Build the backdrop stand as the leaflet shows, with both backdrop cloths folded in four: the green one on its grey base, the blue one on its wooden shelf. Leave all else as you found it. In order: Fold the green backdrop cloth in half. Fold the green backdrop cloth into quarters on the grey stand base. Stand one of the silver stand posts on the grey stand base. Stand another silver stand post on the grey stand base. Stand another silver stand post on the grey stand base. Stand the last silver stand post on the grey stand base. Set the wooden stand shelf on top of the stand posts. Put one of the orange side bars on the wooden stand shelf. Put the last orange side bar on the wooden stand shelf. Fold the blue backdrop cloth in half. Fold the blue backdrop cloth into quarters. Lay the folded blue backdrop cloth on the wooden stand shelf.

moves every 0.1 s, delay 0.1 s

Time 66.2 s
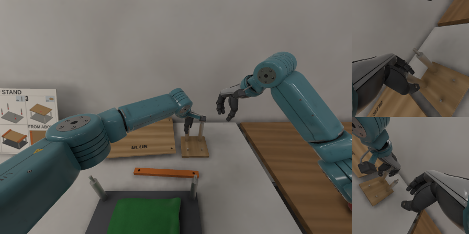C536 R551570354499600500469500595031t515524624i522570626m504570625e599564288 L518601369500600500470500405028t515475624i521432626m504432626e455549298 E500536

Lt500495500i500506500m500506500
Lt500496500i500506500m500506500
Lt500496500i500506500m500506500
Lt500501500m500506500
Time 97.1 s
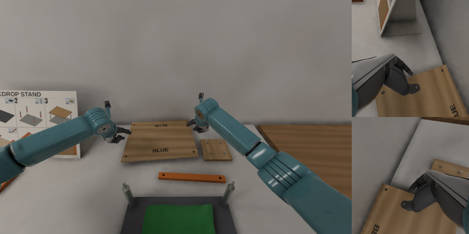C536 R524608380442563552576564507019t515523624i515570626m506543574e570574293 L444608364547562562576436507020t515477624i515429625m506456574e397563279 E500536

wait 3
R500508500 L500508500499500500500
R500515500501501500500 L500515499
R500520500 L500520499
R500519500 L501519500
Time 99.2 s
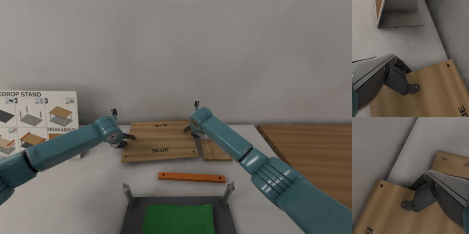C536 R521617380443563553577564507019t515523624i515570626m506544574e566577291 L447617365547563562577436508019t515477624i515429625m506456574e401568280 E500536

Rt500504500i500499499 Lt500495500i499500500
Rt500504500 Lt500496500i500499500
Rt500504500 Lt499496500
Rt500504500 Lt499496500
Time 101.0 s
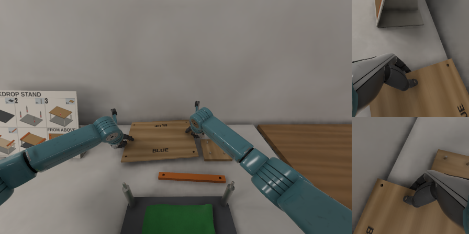C536 R521617380442562553576565507003t516538624i515568625m506545569e566577291 L447617365547563562576435507004t516463624i515433625m506456568e401568280 E500536

R498501500m500500497
R498497500 L502496501
R498490500m500500497 L502490501m500500497e500492504
R498479500 L502480501
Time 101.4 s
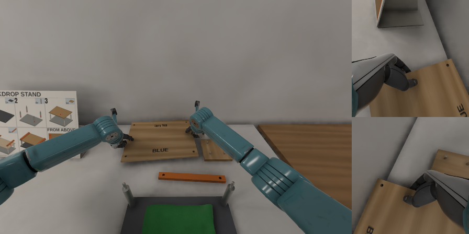C536 R521617380442562553576565507003t517539624i515568625m506545565e566577291 L448616364547563562576435508003t516462623i515433625m506456566e401568280 E500536

R498470499 L502471500
R497462499t499512495m500500498e502483508 L502462501
R497458499500501499500 L502456502500501501500
R497454499 L503454502t498487495i503517495m500500499
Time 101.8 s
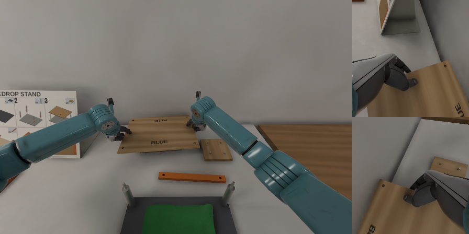C536 R521604380443562553576564507001t518540623i515567625m506545563e568573293 L447604365547563562576435508002t517461623i515433625m506455563e400563281 E500536

R497453498 L503454502500501501500
R497453496500502499500 L502454504500503501500e502476507
R497455495500504499500t497512495 L502455505500504501500
R496462494500504500500 L502462506500505501500
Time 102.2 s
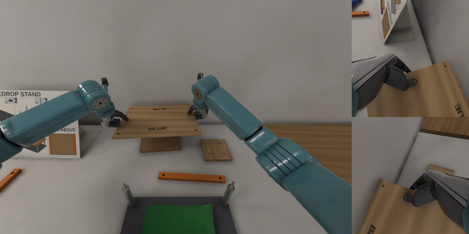C536 R521585379444563554577564504001t518540623i515567625m506545563e567565296 L447585366549563560576436506003t517461623i515433625m506455563e399554283 E500536

R497471493500504500500 L502471507500505501500
R497483495 L503483505
R496492498 Lt497488495
R496497499500500499500 L503498500
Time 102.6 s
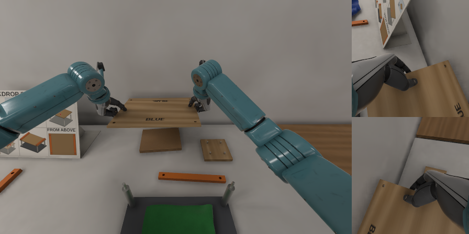C536 R521575377447562557576565501001t518541623i515567625m506545563e566560298 L447575368552563558576435502003t517461623i515433625m506455563e401549285 E500536

hold
B499500500
B495499500
Rt496511496i503482495 B487499500
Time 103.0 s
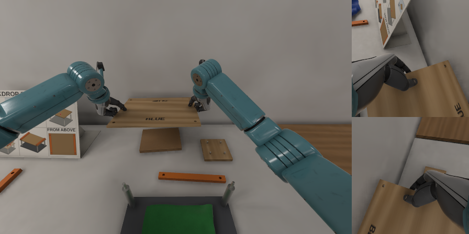C536 R521575377447563557576565500001t518541623i515567625m506545563e566560298 L447575368552563558576435502003t517461623i515433625m506455563e400549285 E500536

B477498500
Lt496488496 B468496500
B460495500
B453495500
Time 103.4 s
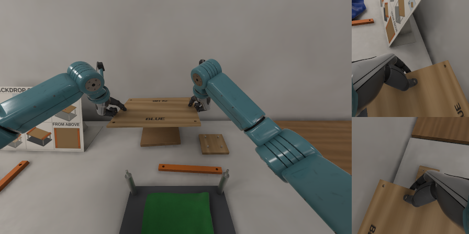C536 R521575377447563557576565500000t518541623i515567625m506545562e566560300 L447575368552563558576435502003t517461623i515433625m506455563e400549287 E500536

B447495500
B442494500
Rt495511495 L504498499 B438493500
Lt495489495i504518495 B435493500
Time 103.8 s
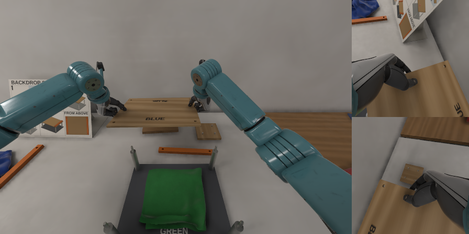C536 R521575377447563557576565500000t518541623i515567625m506545562e566560301 L447575368552563558576435502002t517461623i515433625m506455563e400549288 E500536

B434493500
B435493500
L504499500500501501500 B436493500
B438493500
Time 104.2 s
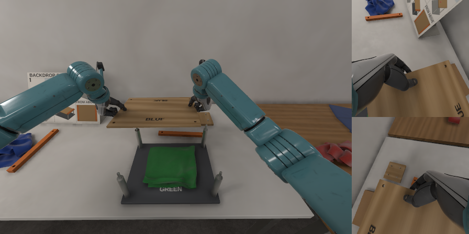C536 R521575377447562557576565500000t518541623i515567625m506545562e566560301 L447575368552563558576435502003t517461623i516433625m506455563e400549289 E500536

Rt494510496 B442493500
B448494500
B454495500
B461496500
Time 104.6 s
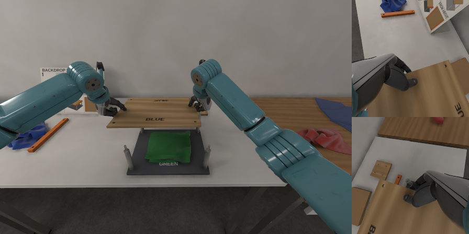C536 R521575377447562557576565500001t517541623i515567625m506545562e566560301 L447575368552563558576435502003t517461623i516433625m506455563e400549288 E500536

B469497500
B477498500
Lt493489496 B486498500
hold
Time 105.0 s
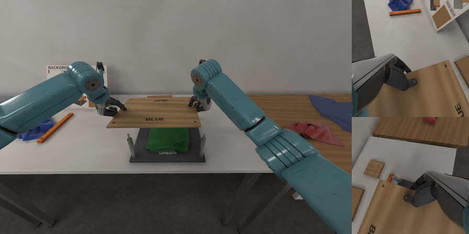C536 R521575377447562557576565500001t517541623i515567625m506545562e566560299 L447575368552563558576435502003t517461623i516433625m506455563e400549286 E500536

hold
Rt493510496i504481494
L503498500
hold
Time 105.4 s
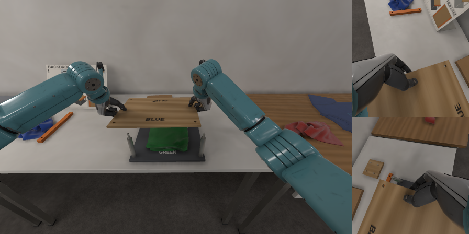C536 R521575377447562557576565500001t517541623i515567625m506545562e566560297 L447575368552563557576435502003t517461623i516432625m506455563e401549285 E500536

hold
hold
R502503499502499499500 L509503500502501502500
R508507499504499499500 L515507500504501502500
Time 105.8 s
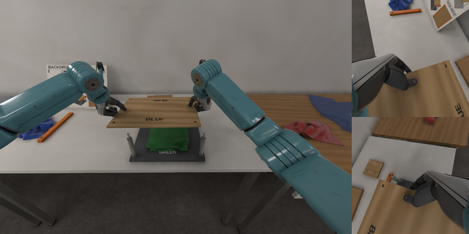C536 R521575377447562558576565500001t518540623i516567625m506545562e566560298 L447575368552563558576435502003t517461623i516432625m506455563e401549285 E500536

R514510499505499499500 L521511500506501502500
R516512499506499499500 L523513500506501502500
R515511499506499499500 L521512500506501502500
R511508500505499499500 L518509500505501501500
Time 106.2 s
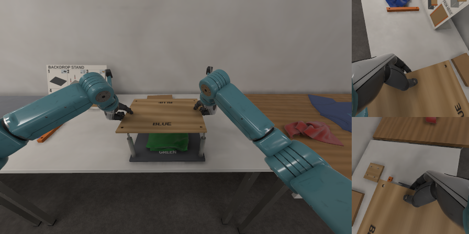C536 R528580377446557562576565505001t518540623i516567625m506545562e573566295 L454580368552559562576436497003t517461623i516432625m506455563e402552285 E500536

R505504500 L512504499
hold
L504499500
hold
hold
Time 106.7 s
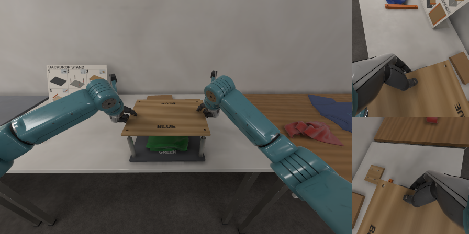C536 R531582378446555564576565507001t518540623i516567625m506545562e577570293 L457582368552557564576436495002t517461623i516432625m506455563e403555286 E500536

R497501499500500499500 L504501500
R497503499 L503503500
R497504499 L503505500500501502500
R497505499 L503505500
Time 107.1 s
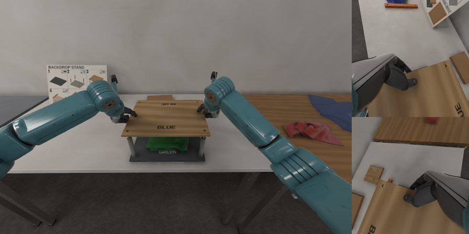C536 R531583377446555564575565507001t518540623i516567625m506545562e577570293 L457584368552557564576435495002t517461623i516432625m506455563e403555286 E500536

R497505499 L503504500
R497504499 L503504500
R497504500 L503505500
R497504500 L503505500
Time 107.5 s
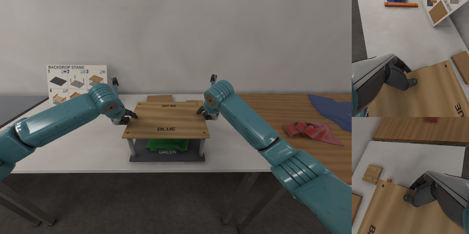C536 R531586377446555564575565507001t518540623i516567625m506545562e577572292 L457586368552557564577436495003t517461623i516432625m506455563e403556286 E500536

R497505499 L503505500
R497505499 L503504500
R497504499 L503504500
R497504499 L503504500
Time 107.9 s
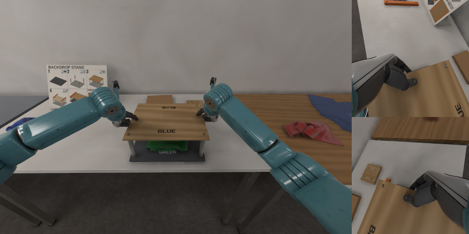C536 R531588377446555564575565507001t518540623i516567625m506545562e577573292 L457589368552557564576436495002t517461623i516432625m506455563e403557285 E500536

R497504499 L503505500
R497504500 L502505500
R497503500 L502503500
L502501500
